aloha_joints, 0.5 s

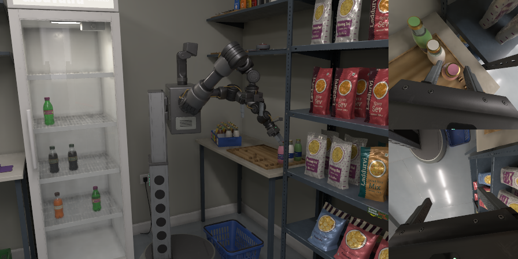R joints 148 40 -125 128 -69 37 -115, 398 -289 1203, -1 0 -100, 96 28 -1, 110. L joints 92 13 -117 73 -31 -9 -63, 720 48 950, 51 -35 -79, -57 -82 0, 52. Torso joints 787. Base. Camera -184 -2096 1499, 14 97 -20, 99 -15 -2
[1.600, 0.227, -2.036, 1.275, -0.546, -0.153, -1.105, 0.47, 2.584, 0.703, -2.183, 2.237, -1.205, 0.648, -2.007, 1.00, 0.787, 0.000, 0.000, 0.000]

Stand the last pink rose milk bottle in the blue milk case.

[1.601, 0.227, -2.036, 1.275, -0.547, -0.152, -1.104, 0.17, 2.584, 0.703, -2.183, 2.237, -1.205, 0.648, -2.007, 1.00, 0.787, 0.000, 0.000, 0.000]
